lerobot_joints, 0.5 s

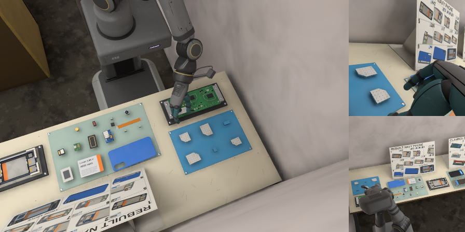R joints -44 23 -17 122 102 -39 -19, 501 100 74, 42 9 -90, 50 -85 15, 28, tips 13 12 104, 13 67 105, 5 36 62. Torso joints 522. Base. Camera 789 -75 879, -34 17 -93, 36 93 4
{"j1.pos": -44.3, "j2.pos": 23.1, "j3.pos": -16.6, "j4.pos": 121.5, "j5.pos": 102.4, "j6.pos": -39.2, "j7.pos": -18.6, "grip.pos": 34, "thumb_x.pos": 12.8, "thumb_y.pos": 11.6, "thumb_z.pos": 104.1, "index_x.pos": 13.0, "index_y.pos": 67.1, "index_z.pos": 105.3, "middle_x.pos": 5.3, "middle_y.pos": 36.2, "middle_z.pos": 61.9, "t1.pos": 522.5, "forward.pos": 0.0, "left.pos": 0.0, "turn_left.pos": 0.0}

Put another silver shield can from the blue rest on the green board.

{"j1.pos": -37.9, "j2.pos": 31.1, "j3.pos": -24.2, "j4.pos": 113.6, "j5.pos": 52.0, "j6.pos": -19.0, "j7.pos": -10.5, "grip.pos": 34, "thumb_x.pos": 12.8, "thumb_y.pos": 11.4, "thumb_z.pos": 104.1, "index_x.pos": 13.1, "index_y.pos": 67.3, "index_z.pos": 105.3, "middle_x.pos": 5.3, "middle_y.pos": 36.2, "middle_z.pos": 62.2, "t1.pos": 522.5, "forward.pos": 0.2, "left.pos": 0.2, "turn_left.pos": 0.0}
